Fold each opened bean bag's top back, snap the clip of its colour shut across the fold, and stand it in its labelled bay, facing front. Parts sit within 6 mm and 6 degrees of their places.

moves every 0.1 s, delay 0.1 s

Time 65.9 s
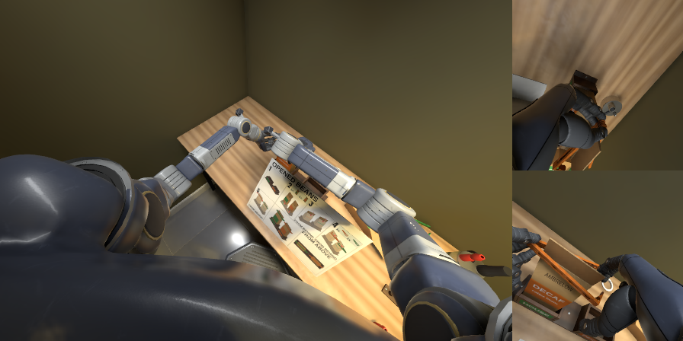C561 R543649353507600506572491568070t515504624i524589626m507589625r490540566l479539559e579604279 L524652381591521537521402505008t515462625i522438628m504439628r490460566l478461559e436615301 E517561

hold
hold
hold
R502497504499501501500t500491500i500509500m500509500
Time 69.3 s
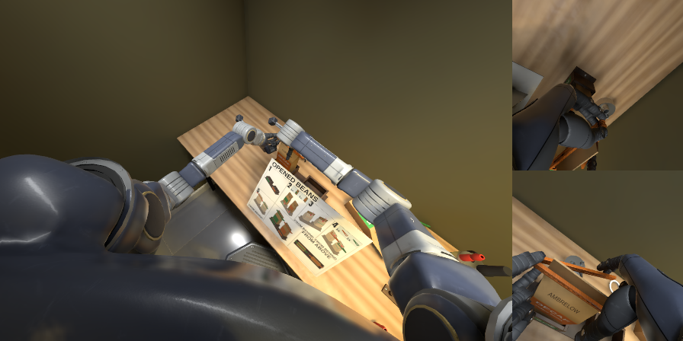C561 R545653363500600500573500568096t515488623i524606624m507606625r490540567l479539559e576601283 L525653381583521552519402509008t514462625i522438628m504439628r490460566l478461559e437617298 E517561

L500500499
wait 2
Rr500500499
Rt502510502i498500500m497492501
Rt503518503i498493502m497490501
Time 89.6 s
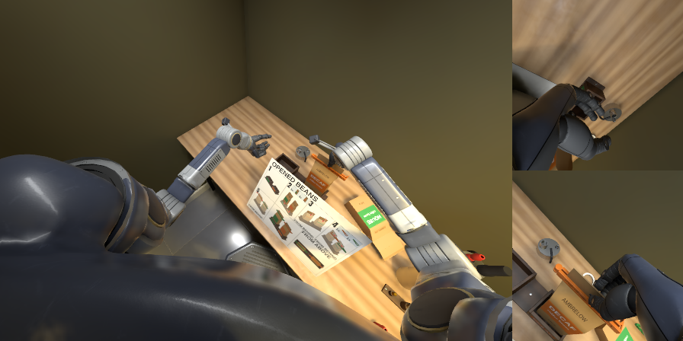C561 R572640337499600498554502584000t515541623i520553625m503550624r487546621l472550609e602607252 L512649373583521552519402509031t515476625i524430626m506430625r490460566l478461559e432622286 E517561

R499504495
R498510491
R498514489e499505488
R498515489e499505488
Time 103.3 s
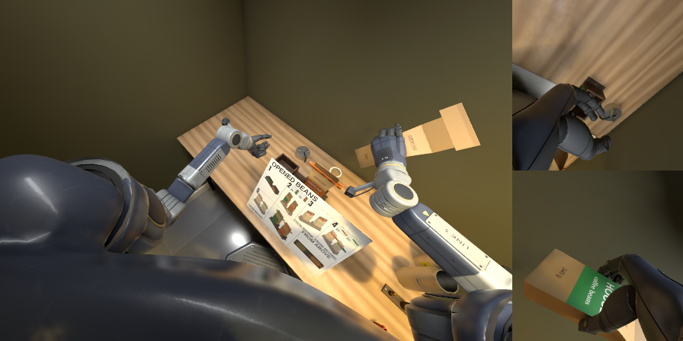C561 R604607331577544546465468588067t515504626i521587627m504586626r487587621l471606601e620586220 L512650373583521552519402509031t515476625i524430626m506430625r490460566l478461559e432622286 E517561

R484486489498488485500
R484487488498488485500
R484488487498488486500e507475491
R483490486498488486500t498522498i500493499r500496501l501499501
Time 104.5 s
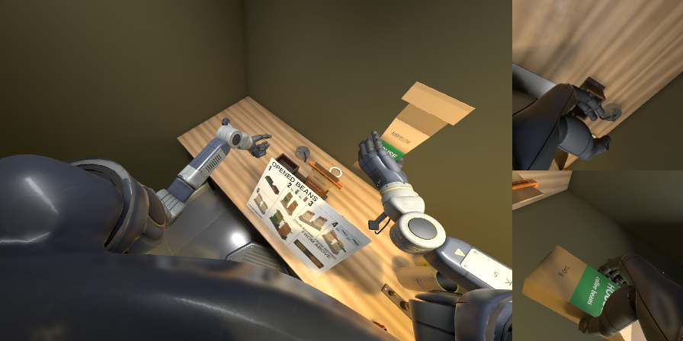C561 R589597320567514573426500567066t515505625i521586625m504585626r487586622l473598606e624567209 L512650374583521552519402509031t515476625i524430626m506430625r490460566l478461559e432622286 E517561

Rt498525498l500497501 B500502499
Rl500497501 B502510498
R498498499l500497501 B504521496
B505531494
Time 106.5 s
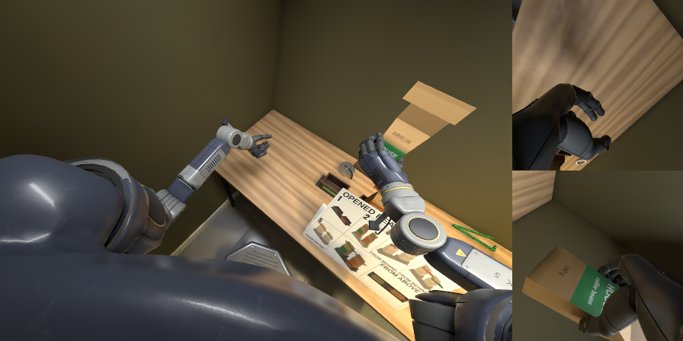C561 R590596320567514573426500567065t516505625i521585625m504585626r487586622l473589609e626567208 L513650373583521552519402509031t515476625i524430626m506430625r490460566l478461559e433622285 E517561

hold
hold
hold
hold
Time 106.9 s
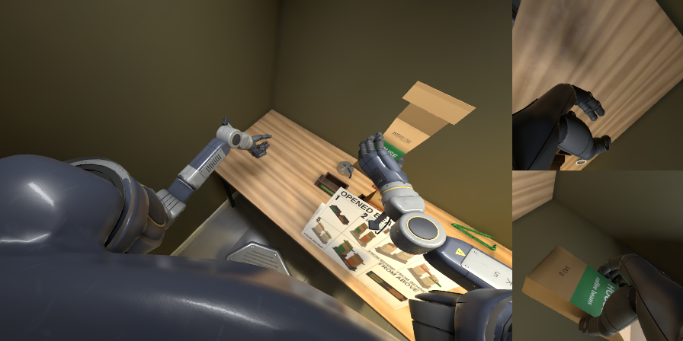C561 R589597320567514573426500567065t516505625i521585625m504584626r488585622l473588610e624567209 L512650374583521552519402509031t515476625i524430626m506430625r490460566l478461559e432622286 E517561

hold
hold
Rt497526497i499492500l501501500
R498499500
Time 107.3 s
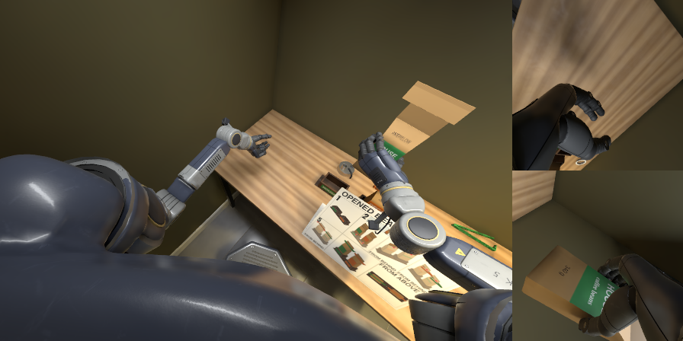C561 R589597320567514573426500567065t516505625i521585625m504584626r488585622l473588610e624567209 L512650374583521552519402509031t515476625i524430626m506430625r490460566l478461559e432622286 E517561

R489499507
R480499516
R471503525
R465507529
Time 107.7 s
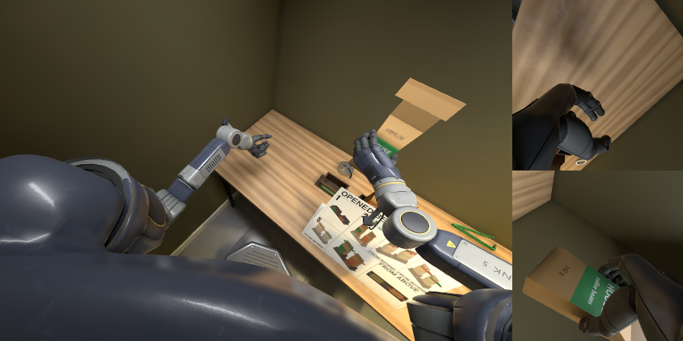C561 R584597326567514573426500567065t515505624i521585625m504585626r488585623l474589609e626572224 L512650374583521552519402509031t515476625i524430626m506430625r490460566l478461559e432622286 E517561

R462514527e489531559
R462521524e482533552
R465529519e478534539
R469535514e477532528
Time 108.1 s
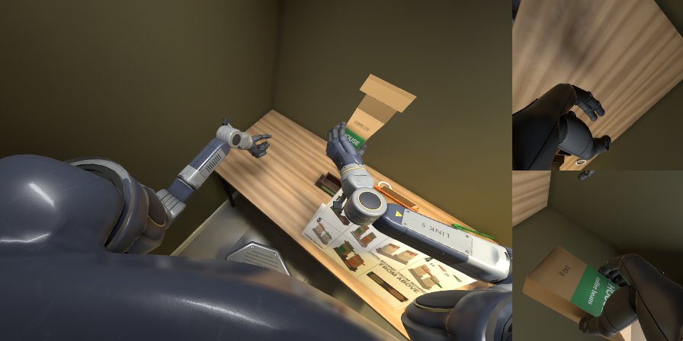C561 R568605337567514573426500567065t515505624i521585625m504585626r488585623l474589609e619587245 L512650373583521552519402509031t515476625i524430626m506430625r490460566l478461559e432622285 E517561

R472540509e478529520
R476544506
R479547502500499500500
R482548500
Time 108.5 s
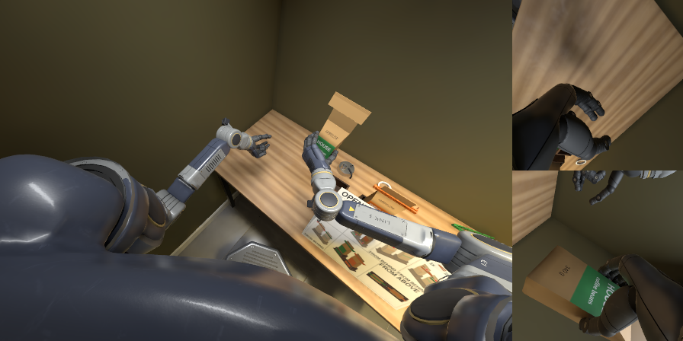C561 R557624342567514573426500568065t515505624i521585625m504585626r488585623l474589609e608600252 L512650373583521552519402509031t515476625i524430626m506430625r490460566l478461559e432622286 E517561

R484548497
R485548495
R487549494
R489549493
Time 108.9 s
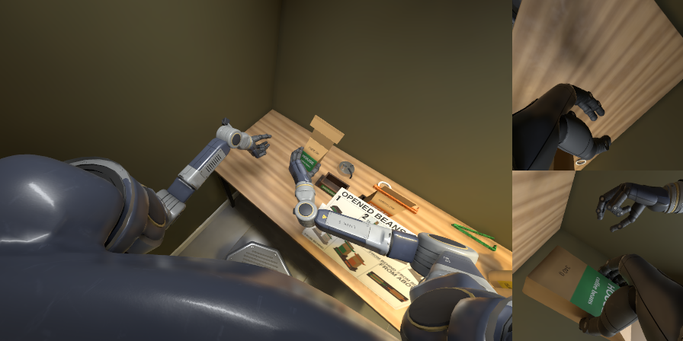C561 R550645341566514573426500567065t515505624i521585625m504585626r488585623l474589609e599609253 L512650373583521552519402509031t515476625i524430626m506430625r490460566l478461559e432622286 E517561

R491548492
R492547491
R493539492
R494529494
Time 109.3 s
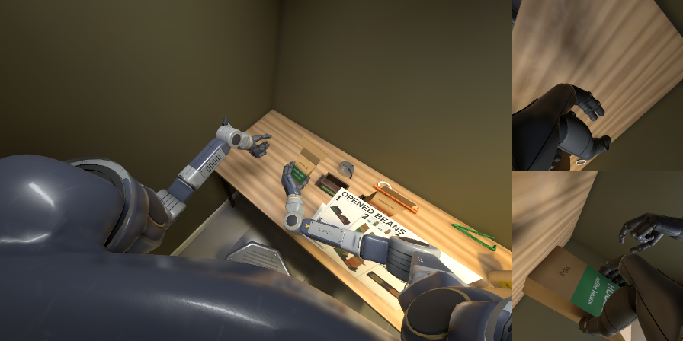C561 R546667338566514574426500567065t515506624i521585625m504585626r488585623l474589609e589616253 L512650373583521552519402509031t515476625i524430626m506430625r490460566l478461559e432622286 E517561

R497515496
hold
hold
hold
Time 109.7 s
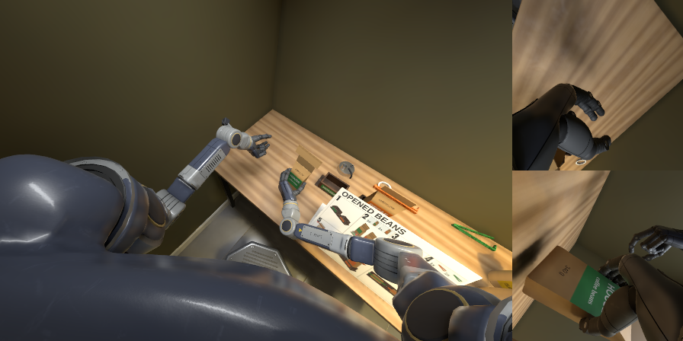C561 R545673337566514574426500567065t515506624i521585625m504585626r488585623l474589609e586618252 L512650373583521552519402509031t515476625i524430626m506430625r490460566l478461559e432622286 E517561

R500499499
hold
R499502499501499498500
R498508500502496496500
R498512500502495496500
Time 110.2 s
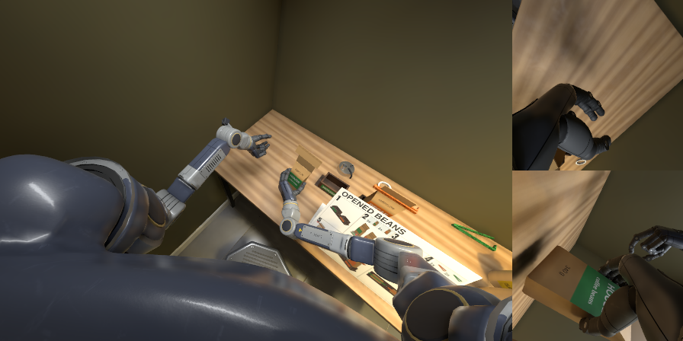C561 R545674337565512575425501566065t515506624i521585625m504585626r488585623l474589609e585618253 L512650373583521552519402509031t515476625i524430626m506430625r490460566l478461559e432622286 E517561

R498514500502496496500
R499512499
R500508499
R500505499500500500500
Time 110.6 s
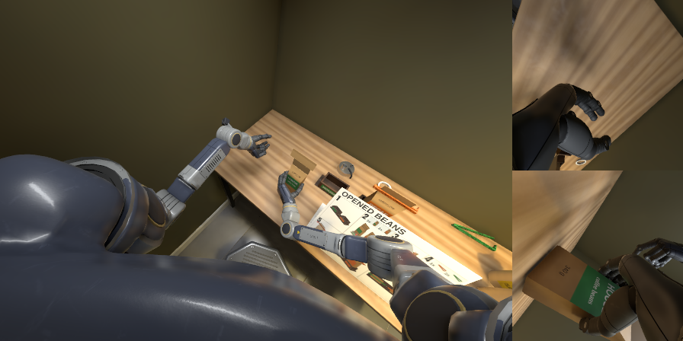C561 R544679338562507578422503562065t515505624i521585625m504585626r488585623l474589609e582619254 L512650373583521552519402509031t515476625i524430626m506430625r490460566l478461559e432622286 E517561

Rt498525498i501492500m501487498r499498500l499500500
hold
hold
Rt500519499i500494500m501491499l500499500
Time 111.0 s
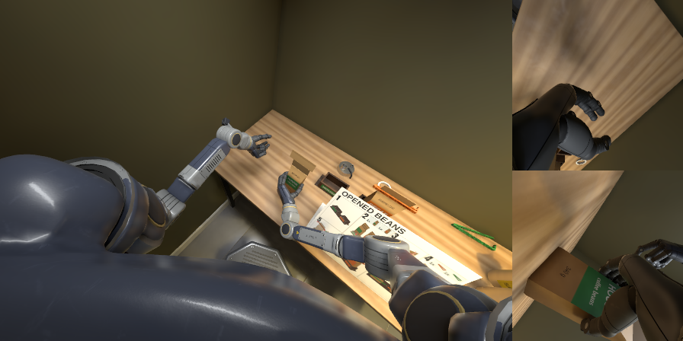C561 R544680338562507578422502562065t513505624i521585625m503585626r487585623l473589609e582619255 L512650374583521552519402509031t515476625i524430626m506430625r490460566l478461559e432622286 E517561

R502501499t500507500i500498500m500497500r500499500l500499500
R502501498t501500500i500501500m500501500r500501500l500501500
R503501498t500499500i500502500m500502500r500503500l500503499
R503500497t500498500i500503500m500503500r500504500l500503499
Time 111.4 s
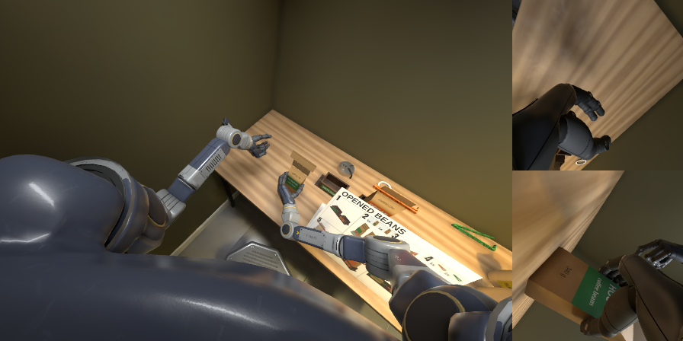C561 R544680338562507578422503562069t513503624i521587625m503587627r487587623l473590609e582619255 L512650374583521552519402509031t515476625i524430626m506430625r490460566l478461559e432622286 E517561

R503500497t501497500i500503500m500503500r501504500l500503499
R500499495t502489500i500512500m501514499r501511500l500510496
R497499491t502482497i500513499m501520498r501515499l499518491
R490498484t502483495i500519495m501521495r500518496l499517490
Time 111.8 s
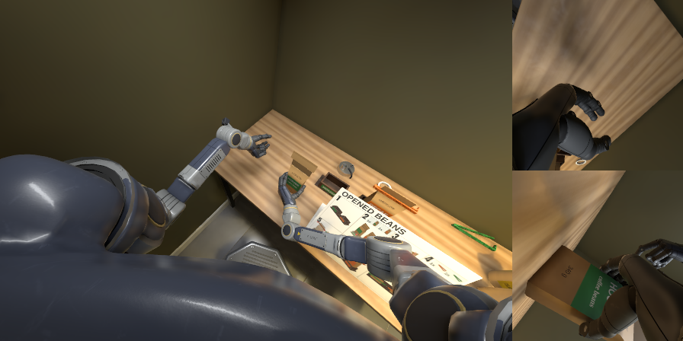C561 R544680336562508578422503562088t514494624i521597626m504597626r488596623l473597606e583619253 L512650373583521552519402509031t515476625i524430626m506430625r490460566l478461559e432622286 E517561

R485497478t501490496i500512495m500512496r500514496l499510493
R480497474t500497498
R478497472m500500499
R481497475l499502498
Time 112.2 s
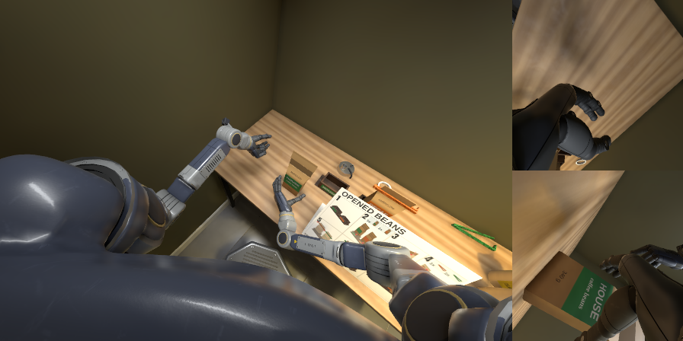C561 R537679326562508578422503562096t515482620i521611621m504613622r488613619l473607600e581621250 L512650373583521552519402509031t515476625i524430626m506430625r490460566l478461559e432622286 E517561

R486498481
R493499490
hold
Rl500502498
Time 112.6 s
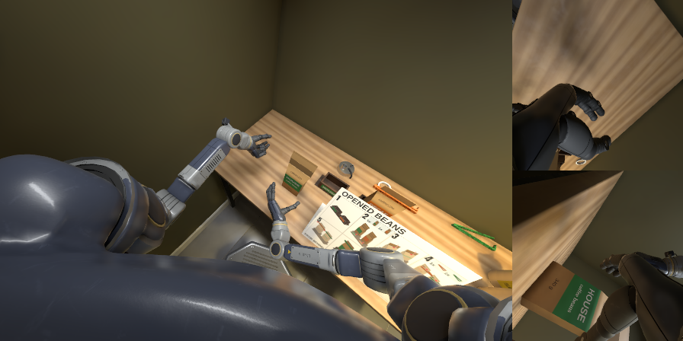C561 R532679320562508578422503562096t515482620i521612620m504612622r488613619l473607601e579623248 L512650374583521552519402509031t515476625i524430626m506430625r490460566l478461559e432622286 E517561

hold
R500499499
Rl499502498
Ri500500501
Rt500501501i500498502m500499501
Rt500503502i500496503m500497502r500498501
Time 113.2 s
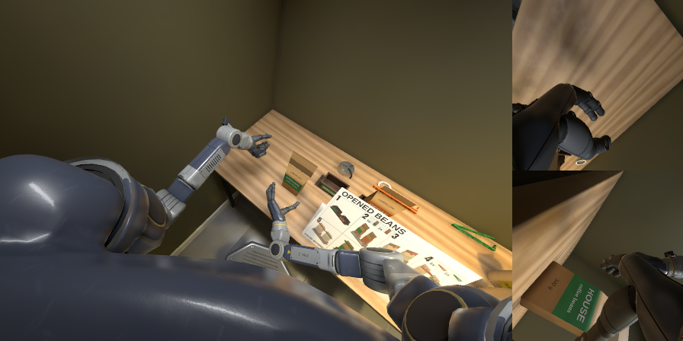C561 R532679320562508578422503562096t515482620i521612621m504612622r488613619l473605602e579623248 L512650373583521552519402509031t515476625i524430626m506430625r490460566l478461559e432622286 E517561

Rt500505503i500495503m500495503r500496502l499501499
Ri500496502r500495503l499500500
Rm500497502r500496502l499500500
hold
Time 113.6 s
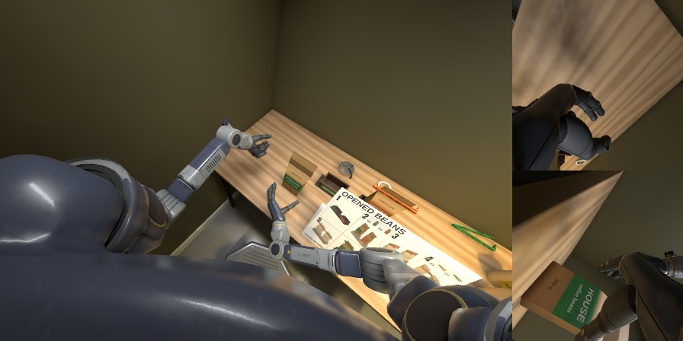C561 R532679320562508578422503562096t515487623i521606624m504607625r488608621l473603603e579623248 L512650373583521552519402509031t515476625i524430626m506430625r490460566l478461559e432622286 E517561

Rt500501500
hold
R501491500500502502500t500513502i500492502m500492500r500491500l500492504
R502475502499505506500t500517502i500488502m500488500r500488500l500489505
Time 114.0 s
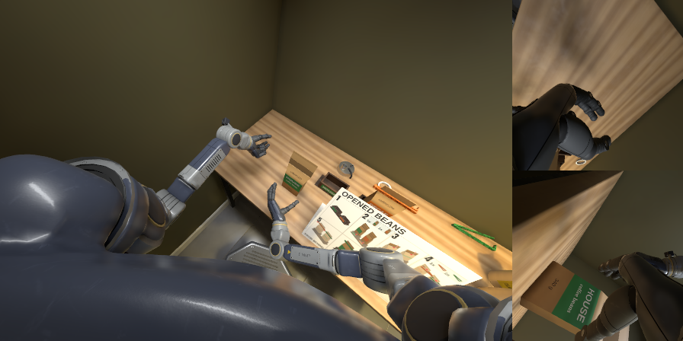C561 R532677320563508577422502563096t515491623i521604625m504604626r488605622l473600604e579622248 L512650373583521552519402509031t515476625i524430626m506430625r490460566l478461559e432622286 E517561

R503459505498508511500t500515501i500487501m500489500r500488500l500489505
R504446507497511516500t500511500i500490500m500488500r500488500l500491502
R505438508497514519500t500504500i500491500m500488500r500488500
R507436509497516521500t500506500i500491500m500490500r500495500l500496500
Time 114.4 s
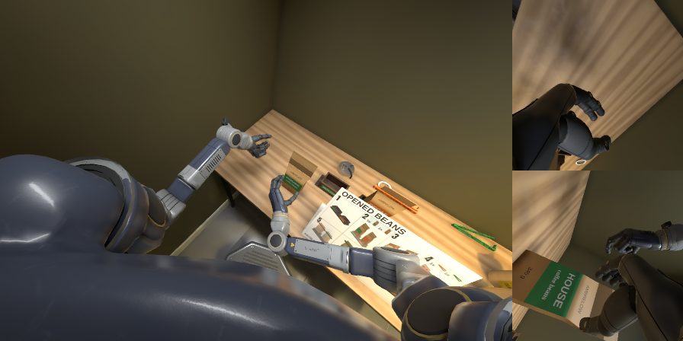C561 R534656323571527565435489575065t515508625i521588626m504588626r488588622l473586609e586620247 L512650373583521552519402509031t515476625i524430626m506430625r490460566l478461559e432622286 E517561

R506439510497517522500t500506500i500501500m500501500r500498500l499502500
R506444510497517522500t501520498i500496500m500499500r500498500l500501500
R506453509498515521500t500499500i500502500r500496500l500499500
R507465508498513518500t501509499i500492499m500492499e466512491
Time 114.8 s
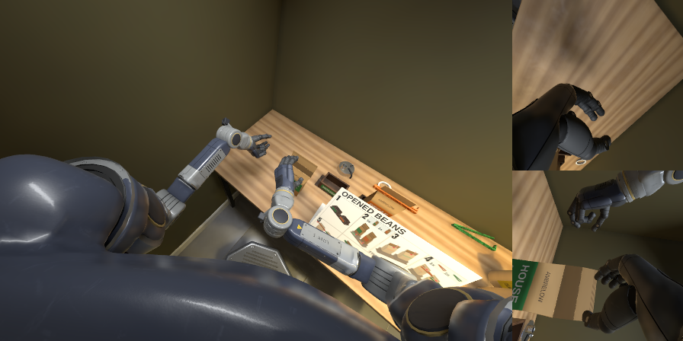C561 R537633327571554545462476589049t515520624i521584626m504584626r488584622l473586609e576625239 L512650373583521552519402509031t515476625i524430626m506430625r490460566l478461559e432622286 E517561

R508473507498512516500t500492500i500498499m500497499e481503513
R508476508498513517500m500499500e496494534
R509476510498515520500e499490542
R510480511497517523500
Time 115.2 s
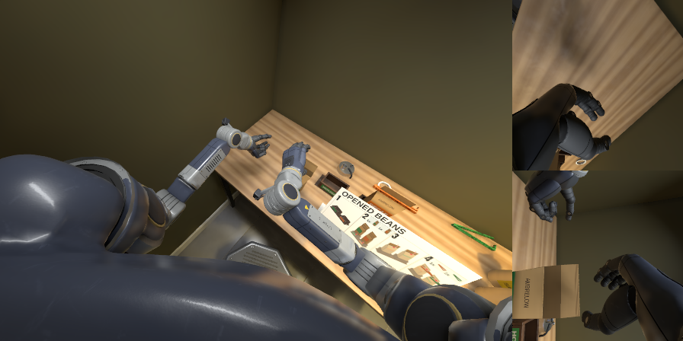C561 R540623330561574529488473596053t515513624i521582625m504581625r488582622l473585609e571624251 L512650374583521552519402509031t515476625i524430626m506430625r490460566l478461559e432622286 E517561

R510487510497518524500
R510495509497518523500
R511503509496517523500
R512511510496517524500
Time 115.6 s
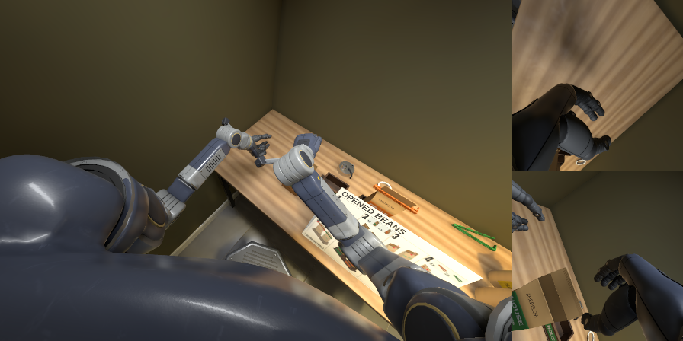C561 R544622335531595509527483595054t515513624i521582625m504582625r488582622l473585609e569621260 L512649373583521552519402509031t515476625i524430626m506430625r490460566l478461559e432622286 E517561

R512519510497517523500
R511523508497516521500
R509522506498513518500
R506515504499509512500
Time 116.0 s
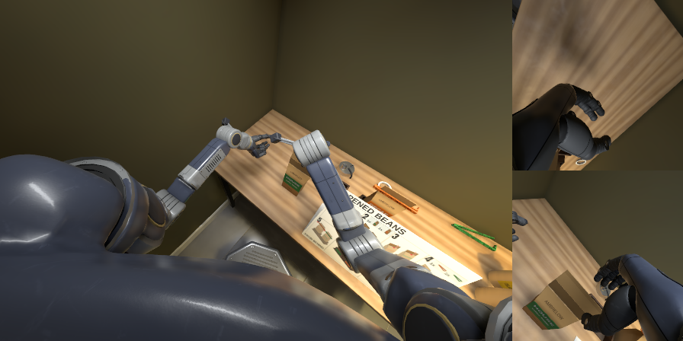C561 R547631338505600501548497588054t515513624i521582625m504582625r488582622l473585609e567622258 L512650373583521552519402509031t515476625i524430626m506430625r490460566l478461559e432622286 E517561

R503507501499504505500
R501501499500501501500
hold
hold
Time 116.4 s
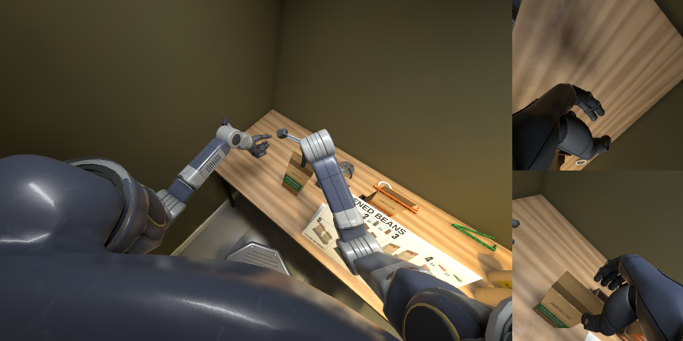C561 R547633339500600500552500586054t515513624i521582625m504582625r488582622l473585609e567622258 L512649373583521552519402509031t515476625i524430626m506430625r490460566l478461559e432622286 E517561

R499508499
R498516500
R498522500
R498526501
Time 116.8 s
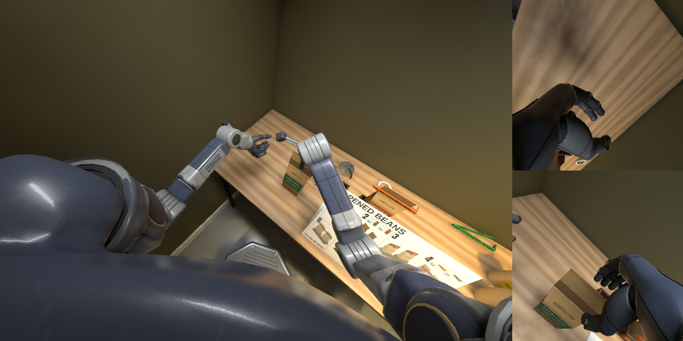C561 R547639339500600500551500586054t515512624i521582625m504582625r488582622l473585609e566624255 L512650373583521552519402509031t515476625i524430626m506430625r490460566l478461559e432622286 E517561

R499525500
R499521499500499500500
R500516499
R500511499
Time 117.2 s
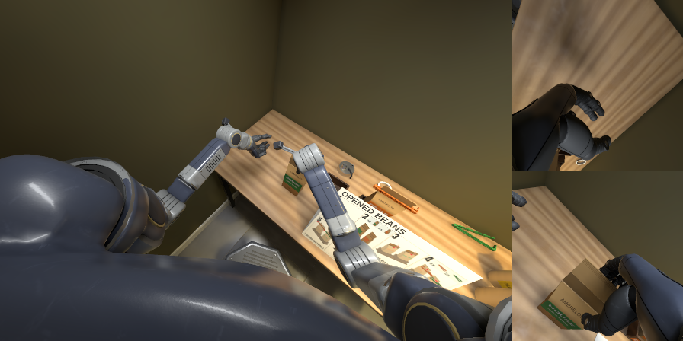C561 R546649340500600500551500586054t515512624i521582625m504581625r488582622l473585609e565626250 L512649373583521552519402509031t515476625i524430626m506430625r490460566l478461559e432622286 E517561

R500506499
hold
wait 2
Rt500505500i500495500m500495500r500495500l500496500
hold
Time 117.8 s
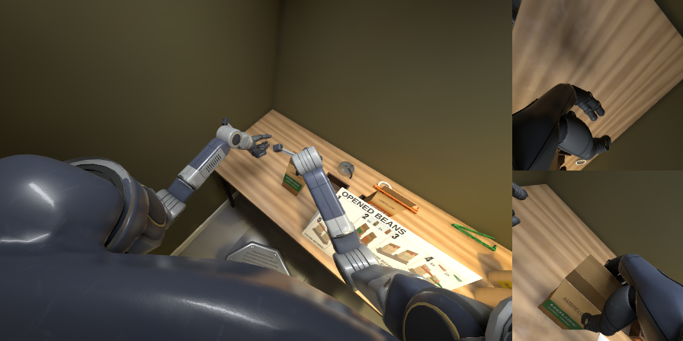C561 R546650340500600500551500586054t515513624i521582625m504581625r488582622l473584609e565626249 L512649373583521552519402509031t515476625i524430626m506430625r490460566l478461559e432622286 E517561

Rt500505500i500495500m500495500r500495500l500496500
Rt500504500i500495500m500495500r500495500l500496500
Ri500495500m500495500r500495500
Rt499503500i500496500m500495500r500495500l500496500
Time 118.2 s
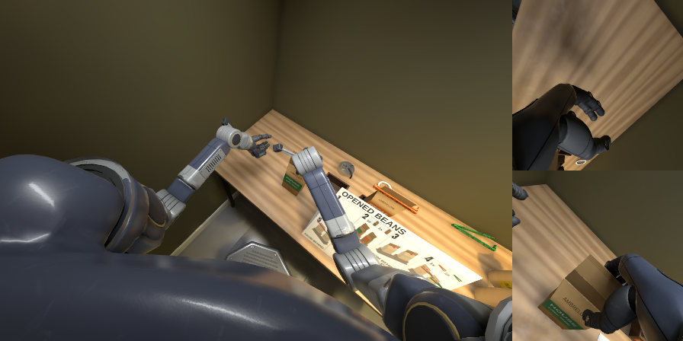C561 R546650340500600500551500586041t516519624i521574625m504574625r488575622l473578609e565626249 L512649373583521552519402509031t515476625i524430626m506430625r490460566l478461559e432622286 E517561

Rt499503500i500496500m500495500r500495500l500497500
Rt500504500i500496500m500495500r500495500l500496500
Rt500504500i500496500m500495500r500495500l500496500
Rt500504500i500496500m500495500r500495500l500496500
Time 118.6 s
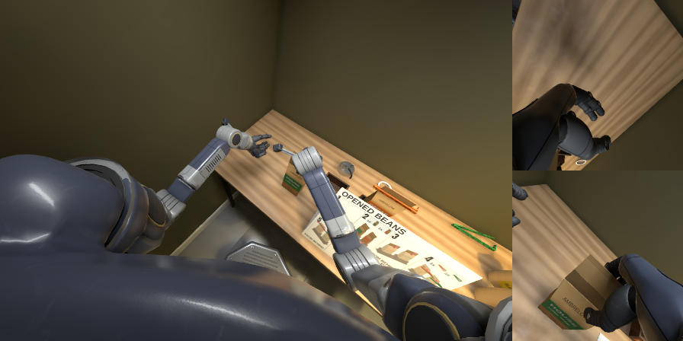C561 R546650340500600500551500586031t515522624i521569625m504568625r488568622l473574609e565626249 L512649373583521552519402509031t515476625i524430626m506430625r490460566l478461559e432622286 E517561

Rt500504500i500496500m500495500r500495500l500496500
Rt500504500i500496500m500495500r500495500l500495500
Rt500504500i500496500m500495500r500495500l500495500
Rt500504500i501496500m500495500r500495500l500495500
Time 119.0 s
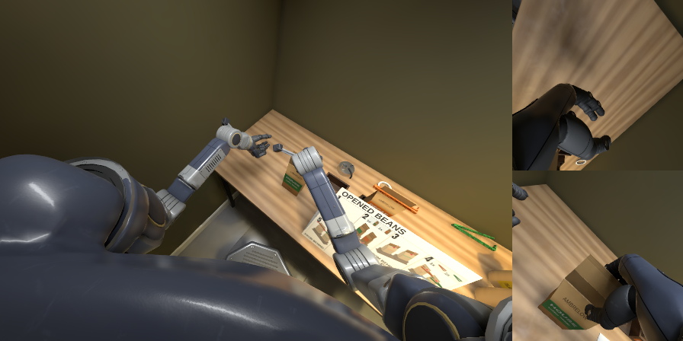C561 R546650340500600500551500586021t515527624i520564625m504561625r488562622l473568609e565626249 L512649373583521552519402509031t515476625i524430626m506430625r490460566l478461559e432622286 E517561

Rt500504500i501495500m500495500r500495500l500495500
Rt500504500i500495500m500495500r500495500l500494500
Rt500504500i500495500m500495500r500495500l500494500
Rt500504500i500495500m500495500r500494500l500494500
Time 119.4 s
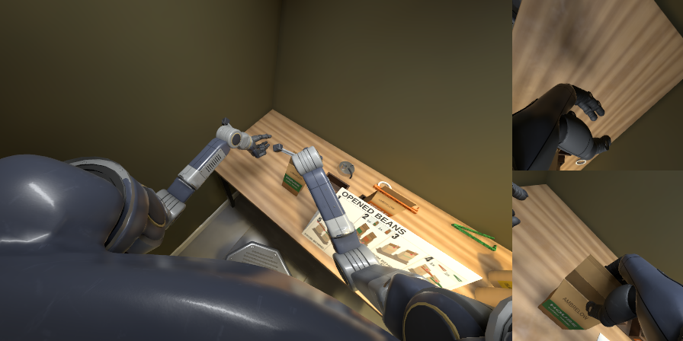C561 R546650340500600500551500586010t515532624i521558625m504555626r488556622l473561610e565626249 L512649373583521552519402509031t515476625i524430626m506430625r490460566l478461559e432622286 E517561

Rt500505500i500495500m500496500l500494500
Rt500505500i500495500l500494500
Rt500505500i500495500
Rt500505500
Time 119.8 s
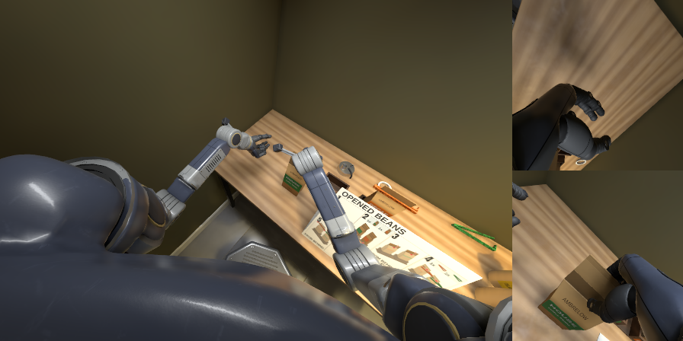C561 R546650340500600500551500586000t515537624i521553626m504551626r488551622l473554610e565626249 L512650373583521552519402509031t515476625i524430626m506430625r490460566l478461559e432622286 E517561

Rt500506498i499495498m500498499r500496500l500496500
Rt502520491i498487494m500494497
Rt504533483i498480490m501490495
Rt505535480i498479489m501489494
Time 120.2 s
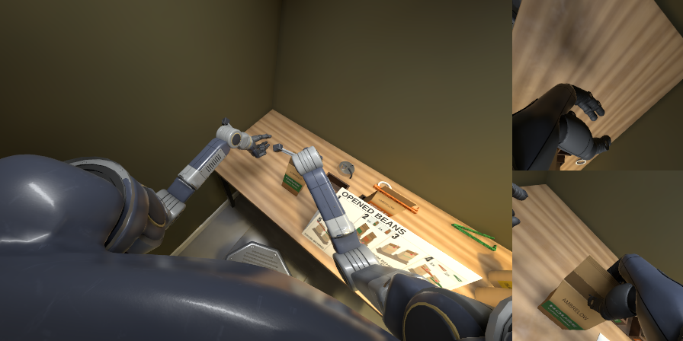C561 R546650340500600500551500586000t515540624i520552626m504550625r488548622l472550610e565626249 L512650373583521552519402509031t515476625i524430626m506430625r490460566l478461559e432622286 E517561

R500496499t505535480i499479489r501494497
R500491499t504534481e505497505
R501483499i498478489
R502475498
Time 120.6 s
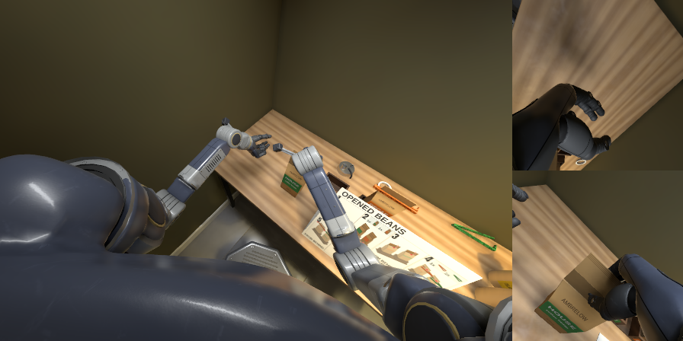C561 R546648339500600500551500586000t516541623i521552626m505549625r488546621l473549610e566625251 L512650373583521552519402509031t515476625i524430626m506430625r490460566l478461559e432622286 E517561

R506467499
R513463499
R523462498
R532462498
